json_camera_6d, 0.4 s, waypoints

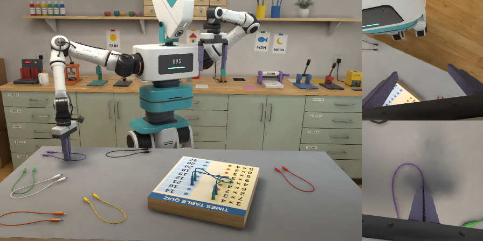R -535 177 1566, -1 95 30, -26 29 -92, 2. L 155 -264 1649, -1 95 30, 85 -15 51, 128. Base. Camera 660, 1 -95 -30
{"right": {"position": [-0.535, 0.177, 1.566], "rotation": [0.965, 0.087, -0.247, -0.262, 0.291, -0.920], "gripper": 0.002}, "left": {"position": [0.155, -0.264, 1.649], "rotation": [-0.527, -0.263, 0.808, 0.850, -0.150, 0.505], "gripper": 0.128}, "base": [0.000, 0.000, 0.000]}

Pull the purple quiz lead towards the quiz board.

{"right": {"position": [-0.525, 0.164, 1.557], "rotation": [0.968, 0.081, -0.239, -0.252, 0.290, -0.923], "gripper": 0.000}, "left": {"position": [0.153, -0.264, 1.648], "rotation": [-0.528, -0.263, 0.808, 0.849, -0.152, 0.505], "gripper": 0.128}, "base": [0.000, 0.000, 0.000]}
